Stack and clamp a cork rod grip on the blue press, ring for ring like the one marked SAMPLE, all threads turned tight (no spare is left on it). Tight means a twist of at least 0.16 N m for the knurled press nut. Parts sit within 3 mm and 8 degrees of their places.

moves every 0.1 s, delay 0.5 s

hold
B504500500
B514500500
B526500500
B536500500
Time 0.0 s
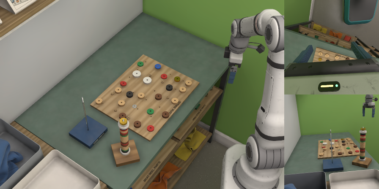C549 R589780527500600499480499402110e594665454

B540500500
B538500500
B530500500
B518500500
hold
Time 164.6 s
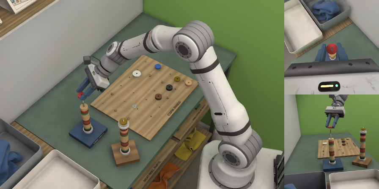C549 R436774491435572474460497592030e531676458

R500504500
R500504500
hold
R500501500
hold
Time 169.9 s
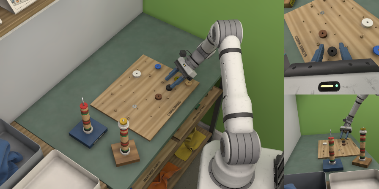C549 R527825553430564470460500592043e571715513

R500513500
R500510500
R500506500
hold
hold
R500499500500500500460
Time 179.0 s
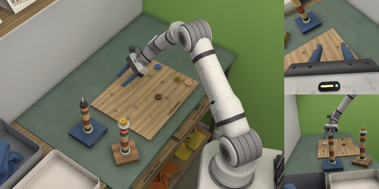C549 R473811545430564469460500592053e540706500

R515515529
R510509519
R506505512
R502502506
hold
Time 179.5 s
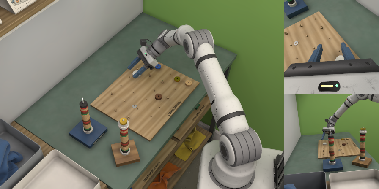C549 R485822568430564469460501592053e547727513

R500500500
hold
hold
R500503500
R500508500
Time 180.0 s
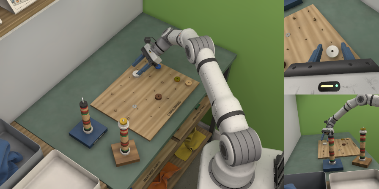C549 R488826576430564469460500592053e550738517

R500513500
R500515500
R500513500
R500510500
R500505500
hold
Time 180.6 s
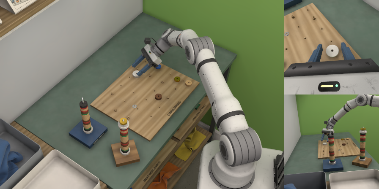C549 R489828576430564469460500592053e550739518

hold
R500500500500500500460
R500500500500500500460
R500500500500500500460
R500500500500500500460
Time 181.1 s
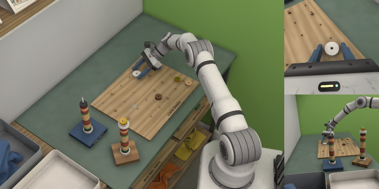C549 R488833576430564469460500592053e549744518

R500500500500500500460
hold
R500499500
R500495500
R500490499
R499481497
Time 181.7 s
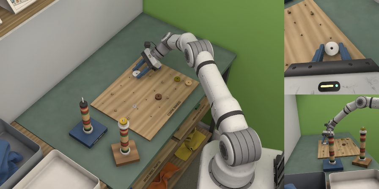C549 R488833576430564470460500592041e549744518

R497473493
R490468481
R484468469
R479468459
R478468455
R477468454
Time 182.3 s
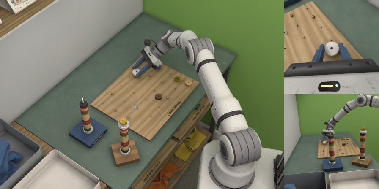C549 R488828575430564470461500592040e549740518

R477469454
R477469454
R477468454
R477468454
R477468454
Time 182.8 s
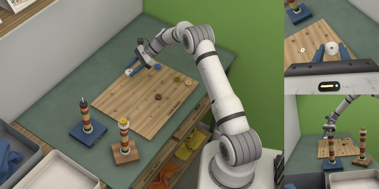C549 R479812558430564470461500592041e545717509

R477469453
R477469453
R476468453
R477468454
R477468454
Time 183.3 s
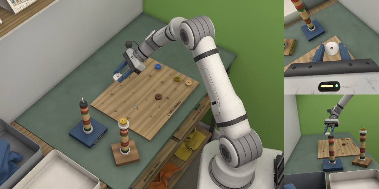C549 R467796535430565470461500592041e540697493

R476469455
R473474457
R470481461
R470491470
R472498479
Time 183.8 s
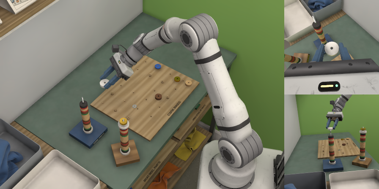C549 R455781512430565470461500592041e538682475

R479503487
R487503493500500501500
R495501497
R499500500
hold
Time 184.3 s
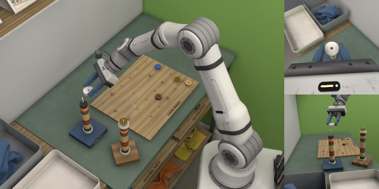C549 R441771493430565470460500592041e536675461

R500500500
hold
R500501500
R500503500
R500504500
R500505500
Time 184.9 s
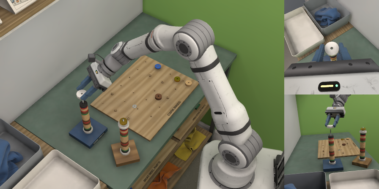C549 R436772491430564470460500592040e532676460

R500505500
R500505500
R500504500
R500504500
R500505500
R500505500
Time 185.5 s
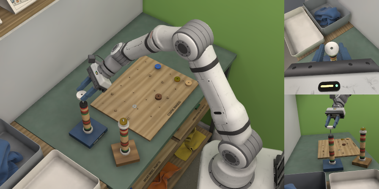C549 R436774491430564470460500592040e531677461

R501504500
hold
hold
hold
R500502500
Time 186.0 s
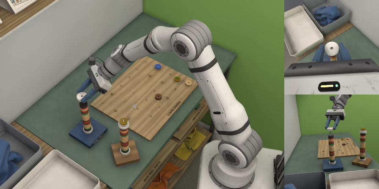C549 R436776491430564470460500592040e530678462

R500506500
R500511500
R500514500
R500513500
R500509500500500500512
R500505500
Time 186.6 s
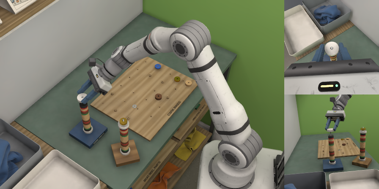C549 R436778491430564470460500592040e530678462

R500502500
hold
hold
hold
hold
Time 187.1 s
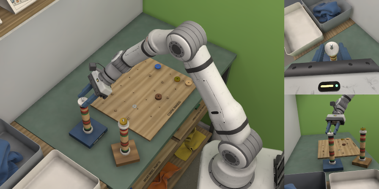C549 R436784491430564470460500592040e528681464

R504499502
R509499504
R518499508
R526502512500501500478
R532509518500504500500
R534518522500508500500
R535528526500513500500
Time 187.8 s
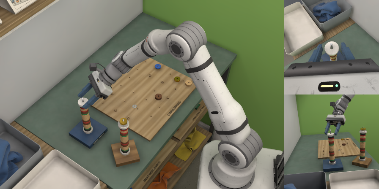C549 R437784491430564470460500592052e528681464

R536536529500515499500
R537540530500516499500
R537540530500517499500
R538540530500517500500
R538540530500517500500
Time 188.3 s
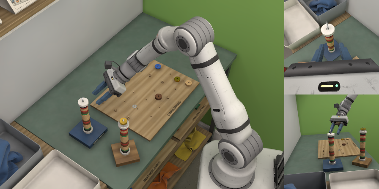C549 R451788499427564475467500594038e533680468

R536539529500516500500
R533536527500515499500
R529531523501513499500
R524525519501510500500
R516517512500507500500
